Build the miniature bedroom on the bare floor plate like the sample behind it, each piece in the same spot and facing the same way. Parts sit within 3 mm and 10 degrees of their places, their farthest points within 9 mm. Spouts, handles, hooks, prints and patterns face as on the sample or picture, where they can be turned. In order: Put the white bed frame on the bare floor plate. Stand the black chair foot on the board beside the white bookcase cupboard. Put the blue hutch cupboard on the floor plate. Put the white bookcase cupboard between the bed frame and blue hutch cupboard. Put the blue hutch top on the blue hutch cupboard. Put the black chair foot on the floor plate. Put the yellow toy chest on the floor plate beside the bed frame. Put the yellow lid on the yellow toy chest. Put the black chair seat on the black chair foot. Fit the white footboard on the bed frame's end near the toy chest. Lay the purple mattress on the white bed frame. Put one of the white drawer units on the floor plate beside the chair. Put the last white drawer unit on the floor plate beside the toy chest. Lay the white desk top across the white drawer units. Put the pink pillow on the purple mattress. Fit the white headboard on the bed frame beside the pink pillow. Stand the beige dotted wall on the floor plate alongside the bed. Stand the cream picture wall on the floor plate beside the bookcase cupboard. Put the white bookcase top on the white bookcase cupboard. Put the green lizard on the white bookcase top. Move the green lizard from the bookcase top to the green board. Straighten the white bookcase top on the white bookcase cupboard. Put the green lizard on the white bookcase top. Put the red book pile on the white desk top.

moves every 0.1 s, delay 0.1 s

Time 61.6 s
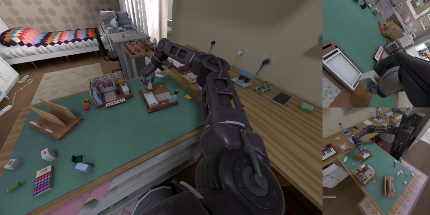C546 R485585383493599516409501458016t513525604i519554605m505553605r491536547l482536543e542544333 E462546

B510540545
B511546550
R497500496 B510542544
Rt500513496r500501500 B507528530
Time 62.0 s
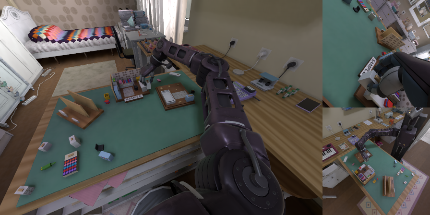C546 R483585382493599516409500458016t513525604i519554605m505553605r491536547l482536543e542544332 E462546

B503512513
hold
R503501498
hold
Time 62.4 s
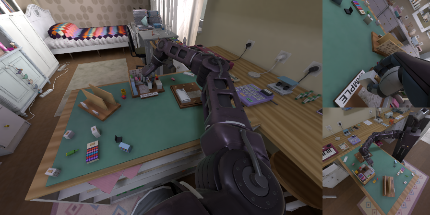C546 R485585383493599515409500458016t512525604i519554605m505553605r491536547l482536543e542544332 E462546

hold
hold
hold
hold
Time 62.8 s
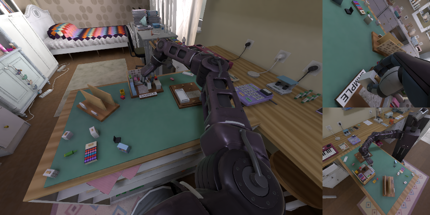C546 R484585383493599515409500458016t512525604i519554605m505553605r491536547l482536543e541544332 E462546

hold
hold
R506500495500505500500
R512501494500510500500
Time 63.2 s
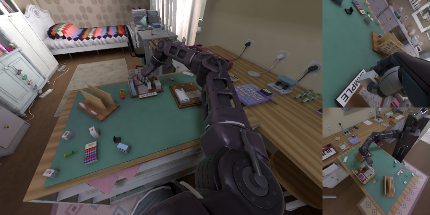C546 R484585383493599515409500459016t512525604i519554605m505553605r491536547l482536543e541544332 E462546

R518501493500513500500
R521501492500516500500
R523501492500518500500
R523501492500518500500
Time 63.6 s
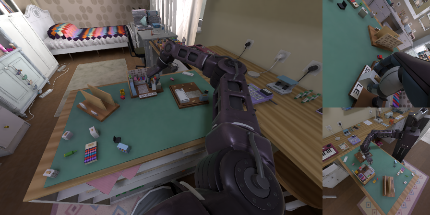C546 R492586381496599517402500479016t512525604i519554605m505553605r491536547l482536543e553544329 E462546

R523502492500518500500
R523502491500518500500
R523501491500518500500
R522501491499518500500
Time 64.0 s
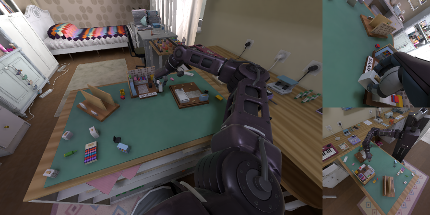C546 R502586378500598517400499506016t512525604i519554605m505553605r491536547l482536543e567546323 E462546

R522502492499518500500
R523502492500519499500
R523502492500519499500
R522502492499518500500
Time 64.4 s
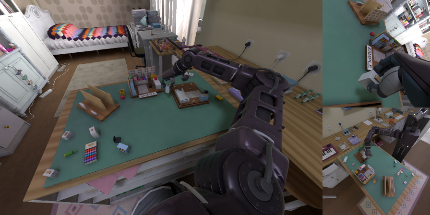C546 R513587375505598517406499533016t512525604i519554605m505553605r491536547l482536543e577548316 E462546

R522502492499518500500
R522502492500519500500
R523502492500519499500
R522502493500518499500
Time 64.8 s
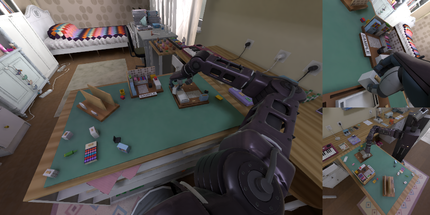C546 R523587373509599515418499558016t512525604i519554605m505553605r491536547l482536543e584551309 E462546

R521502493499518500500
R521502493499518500500e512509483
R522503493500518500500e511510483
R522503493500518500500e511508484
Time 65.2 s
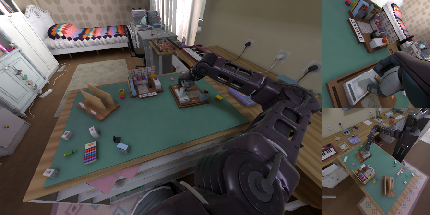C546 R534587370512599511437499578016t512525604i519554605m505553605r491536547l482536543e589553302 E462546

R522504492500518499500e510507484
R522506493500518499500
R519508494500517500500
R517511494499515500500
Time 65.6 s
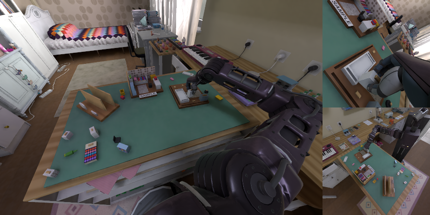C546 R544590368514599508460498592016t512525604i519554605m505553605r491536547l482536543e593556296 E462546

R511516496499510500500
R504519497500506499500
R500514498
hold
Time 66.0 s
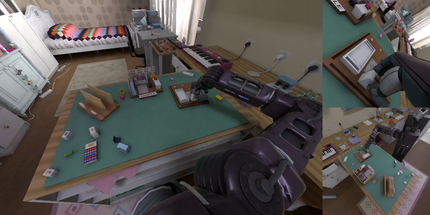C546 R549596366516599506474499596016t512525604i519554605m505553605r491536547l482536543e595557293 E462546

R498501499
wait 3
R497501500
R496501501
R496501500
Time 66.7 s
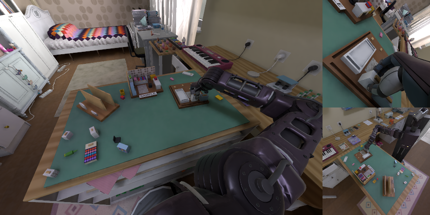C546 R549597367516599506474499596016t512525604i519554605m505553605r491536547l482536543e595557293 E462546

R497501499
hold
hold
R498502499500501501500
R499504498500502501500
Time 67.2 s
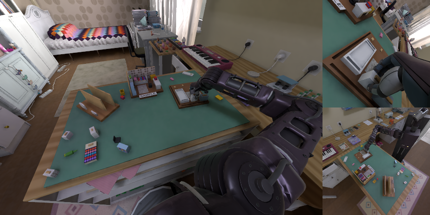C546 R548597367516599506474498596016t512525604i519554605m505553605r491536547l482536543e594557294 E462546

R499504498
R499503499
R498503499
R498504499
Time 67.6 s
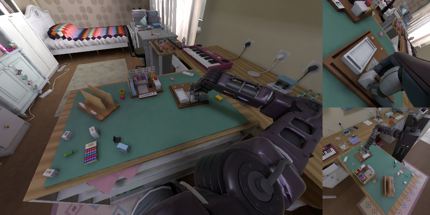C546 R549598367515599506475498597016t512525604i519554605m505553605r491536547l482536543e595557293 E462546

R498504499
R498503499
hold
hold
Rt500517495i499491497m500491497l500499500
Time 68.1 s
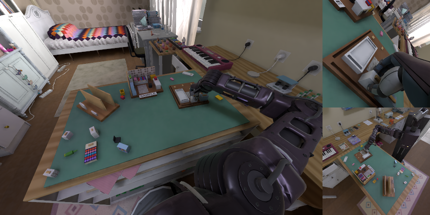C546 R549599367515599506475498597016t512525604i519554605m505553605r491536547l482536543e595557293 E462546

R498502499t502528488i498485494m500486494r500500501l500499501
Rt504537480i497480491m499481490
R498503499t505537480
R498504498r500500499l501500500
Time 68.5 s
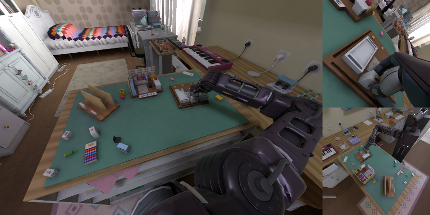C546 R549599367515599506475498597014t511526604i517552604m508553605r491536548l481535543e595557293 E462546

R497506498t506538480m496482491
R498508498499500501500
R498508498
R499509498
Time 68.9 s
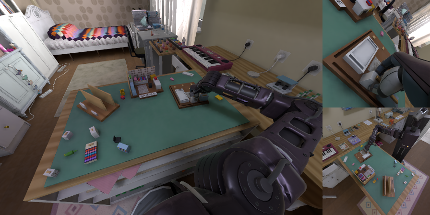C546 R549600367514599506475498597014t510526604i515552604m506553605r491536547l482535543e595557293 E462546

R499510498
hold
R499510498t508538479i502482493m498481491
hold
hold
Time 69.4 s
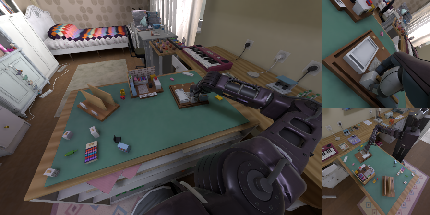C546 R549600367514599506476497597014t510526604i517552605m506553605r491536547l482535543e595557294 E462546

R498507498t505530486i500486494m498485493
R498504498t501511497i499495498m499494498
R498503498t499499500i499501500m500501500
R498502498t499496500i499502500m500502500
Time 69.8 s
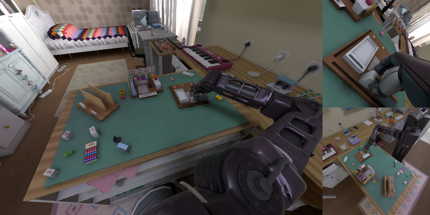C546 R549600367514599506476498597015t511526604i518554605m506554605r491536547l482535543e595557293 E462546

R498501498t499495500i499504500m500504500
R498499498t501492500i500507500m499506500r500498502l500499501
R498493498t502495500i501508500m499506500r500498503l500498504
R497487499i501502500m499502500r500498506l500499504e501504498
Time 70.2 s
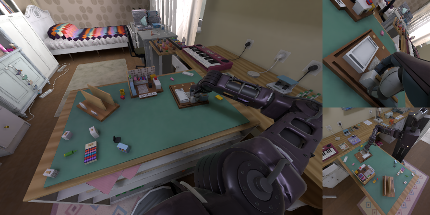C546 R549600366514599505475498597027t510519604i518559605m506559605r491535548l482534544e595557293 E462546

R497485499t501500500i502499500
R497487499t501501500
R498493499r500500502l500500501
Rr500500502l500500501
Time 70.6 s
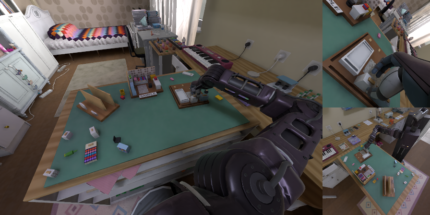C546 R549594366514599505475498597029t512518604i520560605m505560605r491534553l482533547e595558293 E462546

Rl500500501
Rl501500501
R497500498t500497500i500503500m500503500l501500501
R493493495500495500500
R488487491500490500500l500500501
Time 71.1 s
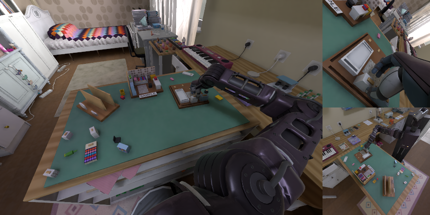C546 R548593366514599505475498597031t512518604i520561605m505561605r492534555l482533549e595558293 E462546

R483488487500486501500
R479492484499484501500
R477495482499482501500
R475497480499481501500
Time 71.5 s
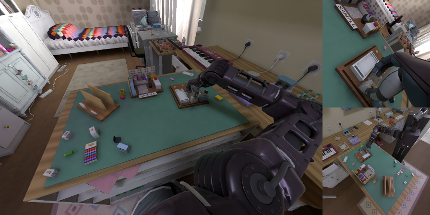C546 R542588361512599508455498589034t512516604i520563605m505563605r492534555l482533550e595557292 E462546

R475499480499481501500
R475500480498481501500e500505498
R475501481498480501500
R475501481499480501500
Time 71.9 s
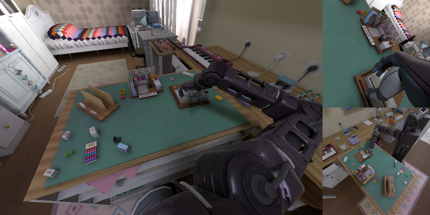C546 R532588353508599510432498573034t512516604i520563605m505563605r492534555l482533550e595558292 E462546

R475501481499481501500
R475501480498481500500
R475501480498481500500
R475501481498481500500
